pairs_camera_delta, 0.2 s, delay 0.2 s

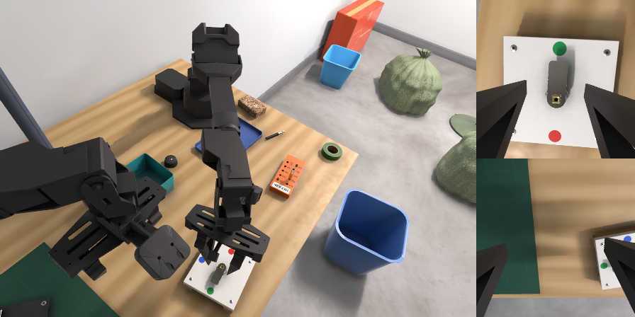R -176 142 450, -16 66 73, 56 -55 62, 66. L -35 204 573, -15 80 58, -90 -36 26, 39. Camera 660, 12 -65 -75

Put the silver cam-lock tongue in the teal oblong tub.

L: position x=-3 y=+20 z=+22 rotation rx=+0.3 ry=-0.9 rz=-0.9 grip=-6
